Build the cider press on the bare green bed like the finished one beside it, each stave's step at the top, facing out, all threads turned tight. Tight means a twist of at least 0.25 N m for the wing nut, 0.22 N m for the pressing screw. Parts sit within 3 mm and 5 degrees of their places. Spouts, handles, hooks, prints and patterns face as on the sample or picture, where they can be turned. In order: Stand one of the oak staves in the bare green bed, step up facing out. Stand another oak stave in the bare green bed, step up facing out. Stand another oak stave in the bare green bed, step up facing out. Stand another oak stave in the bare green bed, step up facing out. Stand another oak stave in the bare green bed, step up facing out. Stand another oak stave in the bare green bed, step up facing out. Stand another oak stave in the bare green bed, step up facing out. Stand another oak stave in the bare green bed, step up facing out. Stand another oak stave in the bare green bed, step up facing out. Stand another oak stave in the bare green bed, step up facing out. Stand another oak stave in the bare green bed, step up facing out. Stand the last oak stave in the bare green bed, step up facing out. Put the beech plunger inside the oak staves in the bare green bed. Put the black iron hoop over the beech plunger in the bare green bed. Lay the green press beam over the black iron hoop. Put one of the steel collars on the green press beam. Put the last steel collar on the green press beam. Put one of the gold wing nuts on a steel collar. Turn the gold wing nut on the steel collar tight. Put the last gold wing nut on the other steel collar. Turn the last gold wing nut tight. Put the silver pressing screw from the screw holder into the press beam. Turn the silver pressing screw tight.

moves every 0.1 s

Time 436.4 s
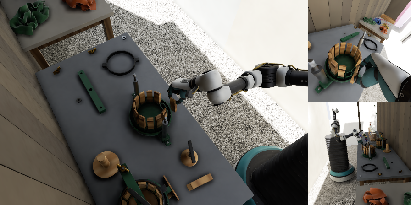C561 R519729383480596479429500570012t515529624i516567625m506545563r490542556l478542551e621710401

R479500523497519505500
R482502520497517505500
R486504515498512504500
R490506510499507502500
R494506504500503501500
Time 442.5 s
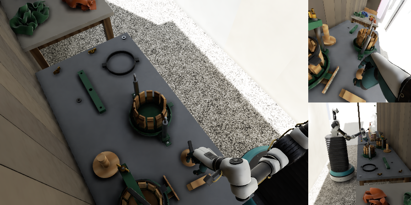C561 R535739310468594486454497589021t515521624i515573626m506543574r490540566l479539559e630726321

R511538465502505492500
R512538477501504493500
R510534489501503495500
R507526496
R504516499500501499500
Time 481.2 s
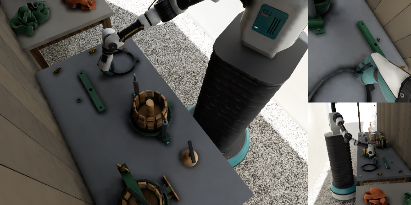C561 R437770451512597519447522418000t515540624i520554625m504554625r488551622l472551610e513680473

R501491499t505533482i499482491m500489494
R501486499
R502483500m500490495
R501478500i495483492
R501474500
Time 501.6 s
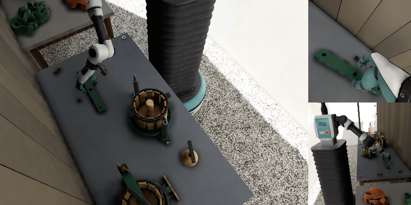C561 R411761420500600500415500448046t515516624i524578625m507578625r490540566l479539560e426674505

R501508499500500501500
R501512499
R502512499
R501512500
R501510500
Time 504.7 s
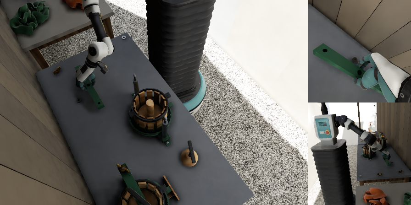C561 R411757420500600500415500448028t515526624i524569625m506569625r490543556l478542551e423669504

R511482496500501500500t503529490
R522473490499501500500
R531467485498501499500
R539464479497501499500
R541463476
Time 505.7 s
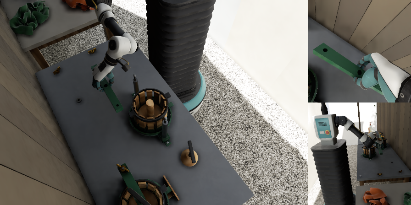C561 R443729400501600495413498451028t515526624i524569625m506569625r490543556l478542551e434682492

R542466471
R543467472
R544467473500499501500
R545467475501499501500
R546468478501499501500
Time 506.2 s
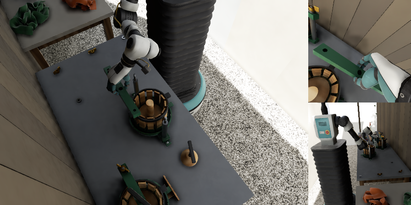C561 R463715387500600496413498450028t515526624i524569625m506569625r490543556l478542551e464697476

R549469481502498501500
R550471485502498501500
R551473489502498501500
R548477493501499501500
R540486497501499501500
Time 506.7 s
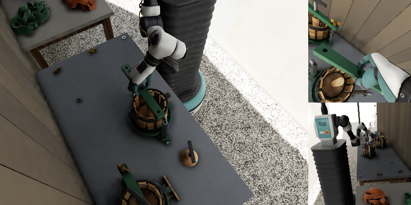C561 R487704380498600499415498448028t515526624i524569625m506569625r490543556l478542551e494696463

R529494499
R514502501
R505505501500500500500
R500507502
R500506502
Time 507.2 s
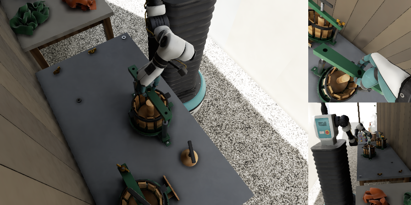C561 R492707380498600500415498447028t515526624i524569625m506569625r490543556l478542551e502696463

R501504502t503528491
R501502501
R501500501
Rt503527491i498486496
Rt502526491i498487496
hold
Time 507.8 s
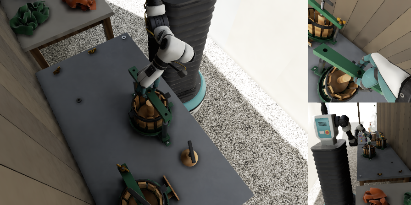C561 R492709380498600500415498447028t515526624i524569625m506569625r490543556l478542551e502697464

Rt502525491m500488495
hold
R501496502
R501496503t503529490i498486496m499486495
Rt503530489i498485496m499486494
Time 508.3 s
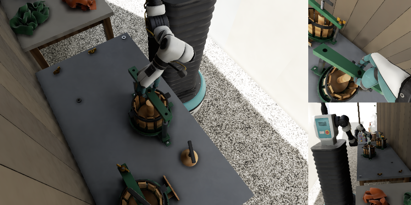C561 R492709380498600499415498447028t515526624i523569625m507569625r490543556l478542551e502697464

Rt503531489m499485494
hold
Rt503530489
hold
Rt503528491i498486496m499487495
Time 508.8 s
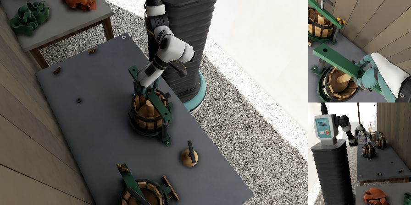C561 R492709380498600500415498447028t515526624i523569625m507569625r490543556l478542551e502697464

R500497502500500499500
R500498501
R500499501501501499500t503526491
R501499501i499487496m499488495
R501499501t502525491
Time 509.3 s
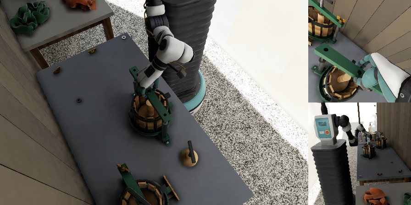C561 R492710380499600501415500448028t515526624i523569625m506569625r490543556l478542551e501697464

R501500501
R501500502
R501500502t502529490i499485496m500487495
Rt503531488i499484495m500485494
Rt503532488
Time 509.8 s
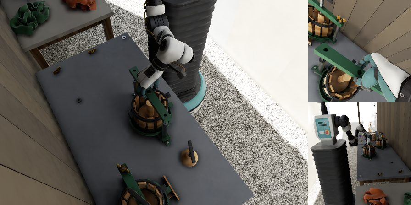C561 R492711380499600500415500448028t515526624i524569625m506569625r490543556l478542551e501697464

hold
Rt502531488
R500499501
R500496501
R500490501
R501488502t503529489i498485495m499486494
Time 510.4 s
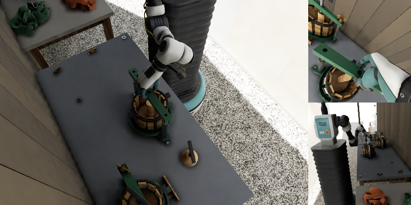C561 R492711380499600501415500448028t515526624i524569625m506569625r490543556l478542551e501697464

R501490502
Rt503528490i498486496m499487495
hold
hold
hold
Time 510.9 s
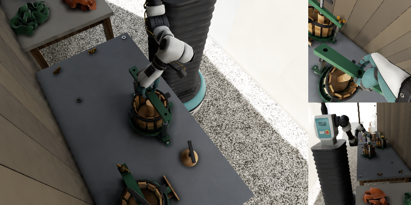C561 R492709380499600501415500448028t515526624i524569625m506569625r490543556l478542551e501697464

R500497500500499500500
R500499500
R501500501
R501500502
R501500502
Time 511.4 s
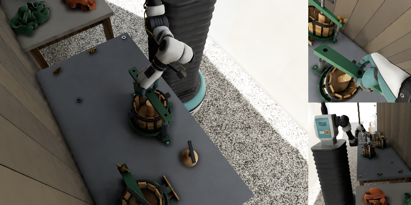C561 R492711380499600501415500447028t515526624i524569625m506569625r490543556l478542551e501697464

hold
hold
hold
R501501501
R501506501
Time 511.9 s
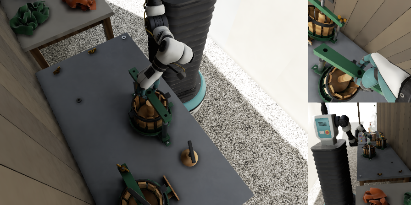C561 R492711380499600501415500447028t515526624i524569625m506569625r490543556l478542551e501697465

R501511502
R500511502
R500512502
R501511501
R501509502
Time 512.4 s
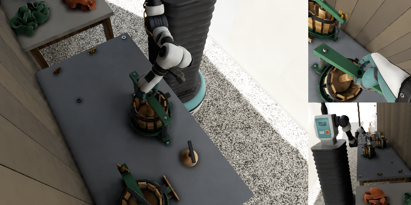C561 R492719380499600501415500447028t515526624i524569625m506569625r490543556l478542551e500699467

R501506501
R500504501
R501503501
hold
hold
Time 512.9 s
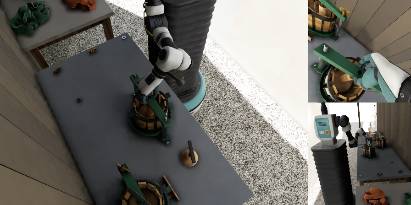C561 R492722380499600501415500447028t515526624i524569625m506569625r490543556l478542551e500699468

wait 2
R500499502t501521493i499489497m500490496
Rt500507498i500496499m500496499
Rt500499500i500501500m500501500
Rt500497500i500503500m500503500
Rt500496500i500505500m500505500
R501499501t500492500i500509500m500508500r500498504l500498504
Rt500494500i500505500m500505500r500499503l500499503
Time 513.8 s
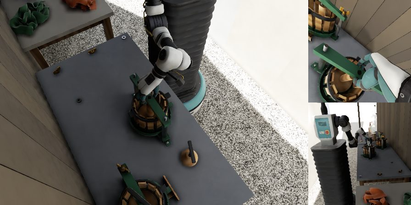C561 R492723380499600501415500447037t515521624i524573625m506573625r490543556l478542551e500699468

R501498501i500502500m500502500r500498507l501498506
R501497501i500499500
R501492501t500501500r500500504l500500503
R501486501r500500502l500500502
R500479501r500500502l500500502
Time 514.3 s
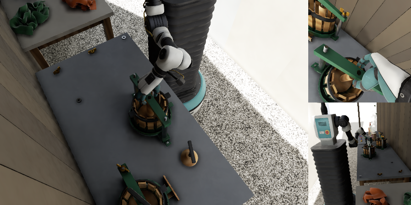C561 R492721380499600501415500447044t515517624i524577625m506577625r490541564l478540558e500699468

R500475502
R500476502
R501480502r500500501
R501487501
hold
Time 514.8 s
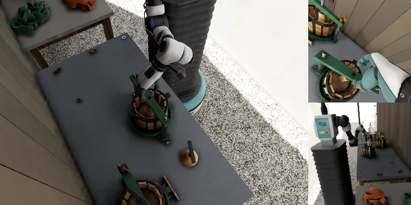C561 R492711380499600501415500447044t515518624i524577625m506577625r490540566l478539559e501697465

hold
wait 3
Rt500497501i499504501m500495498
Rt500488502i497514502m499480487
Rt500478501i495521501m499472472
Rt501475498i493520498m500474458
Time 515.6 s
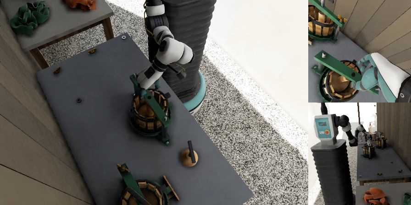C561 R492711380499600501415500447050t515510626i522586627m505563617r490540566l478539559e501697464

Ri494515496m501487464
Rm501495482
Rt500496499m501499493
Rm500500497
hold
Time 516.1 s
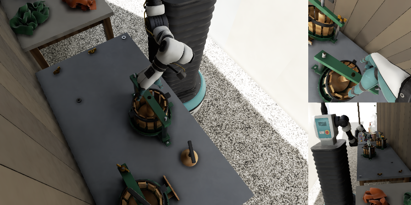C561 R492711380499600501415500447069t515488623i515601625m506543577r490540566l478539559e501697464

hold
R493495502
R484492504500499500500t500506501i500495500
R468494507500497499500t500512501i500489500
R456501510500494498500t500514501
